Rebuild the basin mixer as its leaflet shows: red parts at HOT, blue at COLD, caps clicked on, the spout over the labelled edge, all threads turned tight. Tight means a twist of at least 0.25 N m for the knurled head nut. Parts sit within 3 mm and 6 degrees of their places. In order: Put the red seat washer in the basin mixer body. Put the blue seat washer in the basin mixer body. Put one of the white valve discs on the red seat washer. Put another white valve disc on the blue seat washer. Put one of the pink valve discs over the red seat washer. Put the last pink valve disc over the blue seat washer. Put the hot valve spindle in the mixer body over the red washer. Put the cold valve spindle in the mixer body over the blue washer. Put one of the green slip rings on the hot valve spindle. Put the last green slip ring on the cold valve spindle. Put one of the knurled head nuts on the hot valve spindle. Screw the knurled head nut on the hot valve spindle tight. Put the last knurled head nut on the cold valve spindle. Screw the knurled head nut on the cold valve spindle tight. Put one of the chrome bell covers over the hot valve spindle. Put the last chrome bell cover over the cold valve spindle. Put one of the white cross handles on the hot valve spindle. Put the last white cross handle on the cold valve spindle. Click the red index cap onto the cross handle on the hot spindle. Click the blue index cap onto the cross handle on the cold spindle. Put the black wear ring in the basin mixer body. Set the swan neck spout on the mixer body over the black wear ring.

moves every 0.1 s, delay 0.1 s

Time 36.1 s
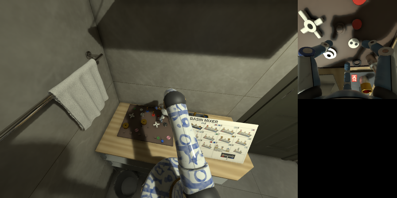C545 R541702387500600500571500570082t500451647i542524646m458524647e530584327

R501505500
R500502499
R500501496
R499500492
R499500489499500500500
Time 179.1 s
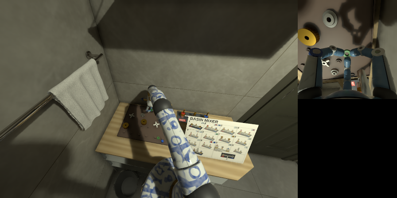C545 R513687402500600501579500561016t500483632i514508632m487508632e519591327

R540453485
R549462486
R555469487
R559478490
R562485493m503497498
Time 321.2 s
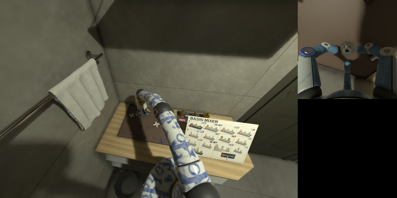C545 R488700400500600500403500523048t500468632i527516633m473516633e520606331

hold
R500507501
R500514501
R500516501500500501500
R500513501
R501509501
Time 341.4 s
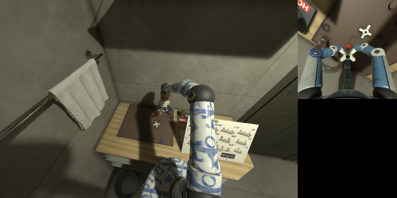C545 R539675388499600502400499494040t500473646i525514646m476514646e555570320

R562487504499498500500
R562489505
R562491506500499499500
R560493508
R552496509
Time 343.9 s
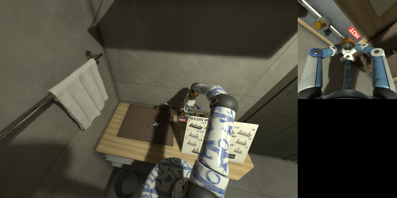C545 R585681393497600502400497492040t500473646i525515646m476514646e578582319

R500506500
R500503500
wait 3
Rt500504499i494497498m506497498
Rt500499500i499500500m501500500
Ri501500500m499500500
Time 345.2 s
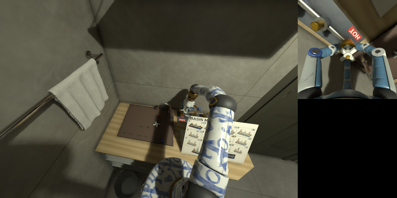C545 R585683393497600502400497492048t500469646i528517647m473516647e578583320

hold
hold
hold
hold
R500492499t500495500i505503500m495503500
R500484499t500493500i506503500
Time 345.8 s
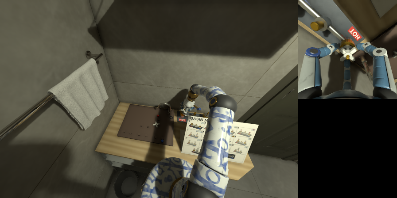C545 R585682393497600502400497492056t500464646i531518647m469518647e578582319

R495478497500503500500m495503500
R487479494499508500500
R470490488499516499500
R455504483499524499500
R447512480498529500500
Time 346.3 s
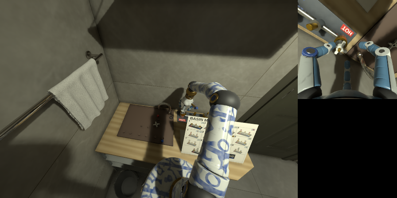C545 R576675389498600502400498509067t500459646i536520647m464520647e574574317

R445515480498530500500
R445516480498530500500
R444517481498529500500
R445517482499529499500
R445518482499529499500
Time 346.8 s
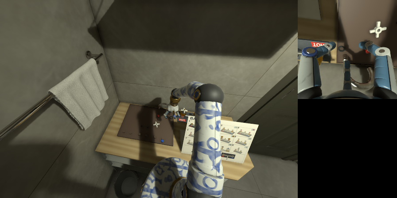C545 R544684378499600501423499564067t500459646i536520647m464521647e551567318

R445518482499528500500
R448519483499527500500
R459518487499521500500
R473516491499514500500
R486512496500507500500
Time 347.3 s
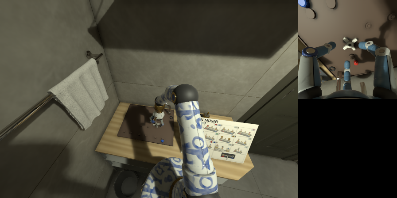C545 R520694371500600500456500590067t500459646i536520647m464521647e534570320

R494508498
hold
R500501500500500500500
hold
hold
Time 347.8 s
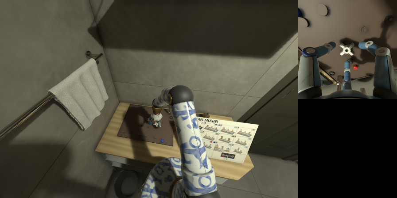C545 R519696371500600500458500591067t500459646i536520647m464521647e532571321

hold
R501507499t500505500i495498500m505497500
R501515499500501500500
R501516499t500505500i495497500m505497500
R500512499t500505500i495497500m505497500
R500508499500500501500t500505500i495497500m505497500
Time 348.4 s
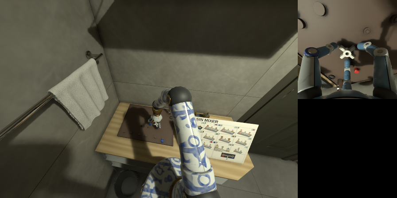C545 R519701371500600500459500591057t500463647i531518647m469518647e531574322

R500505500t500505500i495497500m505497500
Rt500505500i495497500m505497500
Rt500505500i495497500m505497500
Rt500505500i495497500m505497500
Rt500499500i499499499m506497499
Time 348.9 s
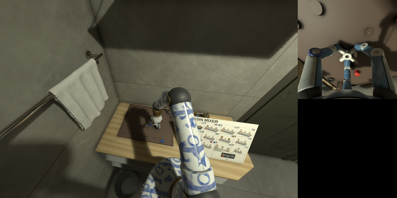C545 R519703371500600500459500591043t500471647i525515647m473515647e532575323

Rt500503499i495497498m506497498
Rt500507497i491494496m510495496
Rt500510497i487493495m513493495
hold
Rt500509497
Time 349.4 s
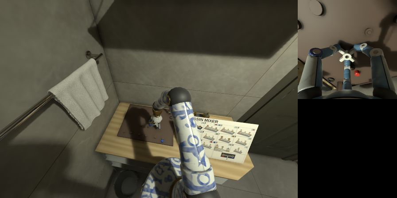C545 R519703371500600500459500591040t500472646i524513647m475514647e532575323

R500494500
R503487500
R512480502
R524478504500501500500
R538476507500502500500
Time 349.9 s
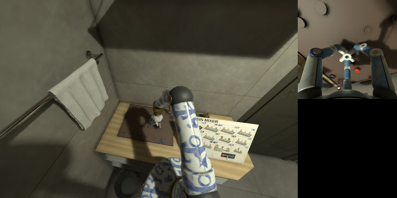C545 R522697371500600500459500591040t500472646i523514647m475514647e536570321

R548475509500503500500
R553476509499503500500
R554478508499503500500
R554480508500504499500
R555482508500504499500
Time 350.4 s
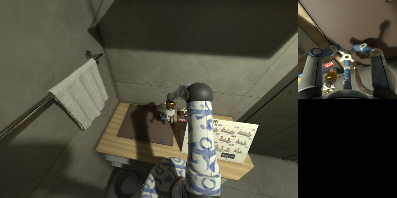C545 R548685375499600500464500593040t500472646i523514647m475514647e551565317

R555482508500504500500
R556483508500504500500
R557484507500505500500
R556486507500506499500
R557487507500506499500
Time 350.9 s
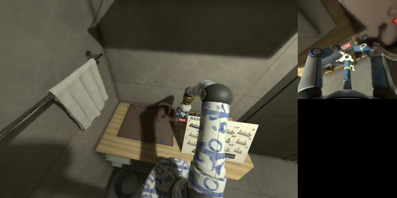C545 R575677378499600500471500596040t500472646i523514647m475514647e562565315

R557488507500506500500
R558488507500506500500
R558490506500506500500m512492495
R558493506501507499500
R556495506501507499500
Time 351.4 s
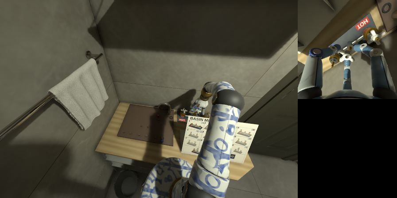C545 R609670381499600499483501599040t500472646i523514647m475514647e579575315

R548499505500506499500
R538502504500505499500
R523505502
R512506501501502500500
R504505501
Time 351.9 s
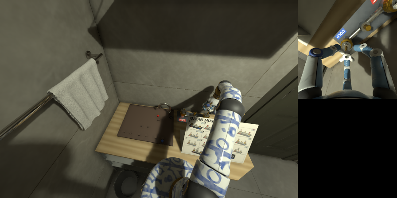C545 R628670383500600499491501600040t500472646i523514647m475514647e586587317

R502502501
hold
hold
hold
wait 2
R499504500
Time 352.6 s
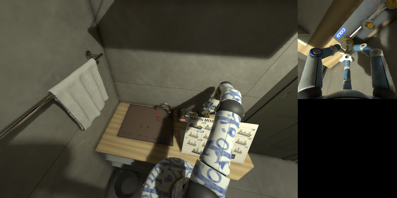C545 R630671383500600500492500600040t500472646i523514647m475514647e587588317

R499508500500499500500
R499509499
R500507499
R500506500
R500508500
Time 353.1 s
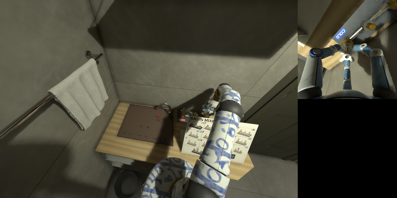C545 R629675383500600500492500600040t500472646i523514647m475514647e587589318

R500510500
R500512500i490493496
R500512500
R500510500
R500507500
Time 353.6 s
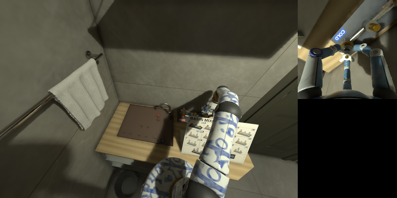C545 R629681383500600500492500600040t500472646i523513647m474514647e588593319

R500504500
hold
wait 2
Rt500505499i495497498m506496498
Rt500501500i499500500m501500500
Rt500499500i501500500m499500500
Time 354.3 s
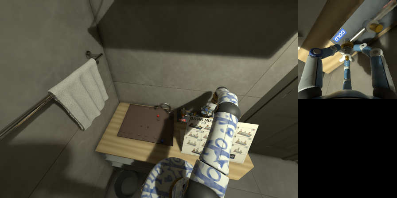C545 R630682383500600500492500600040t500472646i523513647m474514647e588593319

Rt500498500i501501500m499501500
Ri502501500m498501500
Rt500498500i502501500m498501500
Rt500496500i505503500m497502500
hold
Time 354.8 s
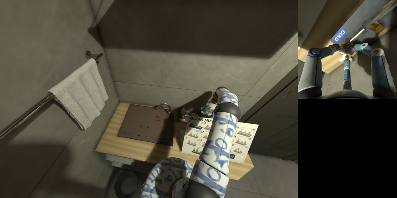C545 R630682383500600500492500600047t500469647i526515647m471516647e588593319

hold
hold
hold
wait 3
R500491500t500495500i504502500m496503500
R498483500t500490500i509505500m492506500
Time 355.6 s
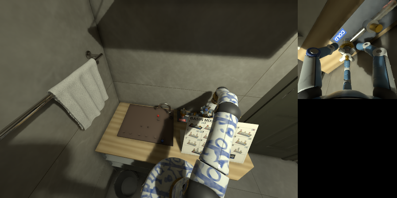C545 R629682383500600500492500600054t500465647i530517647m469517647e588593319

R493477499t500490500i509505500m491506500
R484477498
R465483497500501500500
R447490496
R439496496499502500500
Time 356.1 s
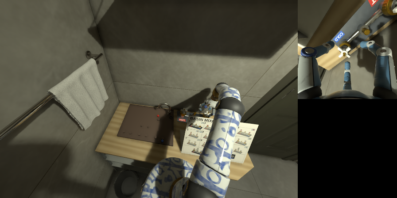C545 R622673383500600500492500600075t500455647i539522647m460523647e583582317

R438499497499503500500
R438502498499504500500
R438504499499504500500
R438507500500504501500
R439508501500504501500
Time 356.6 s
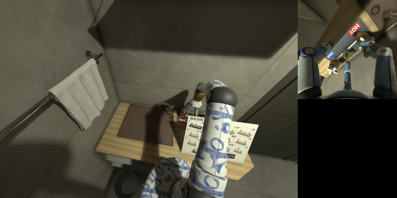C545 R586673382501600500499500600076t500455647i539523647m460523647e563567316

R439510502499505500500
R440511505499506500500
R440513507500507500500
R441515508500507501500
R441517510500508501500
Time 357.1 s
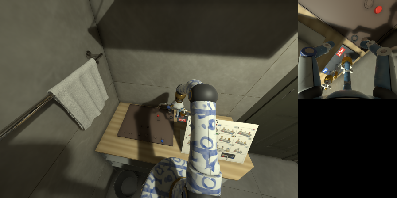C545 R553679385501600500510500600076t500455647i539523647m460523647e546569320

R443518512500510500500
R445522515500511500500
R449524516500511500500
R460523515501509500500
R474520511501506500500
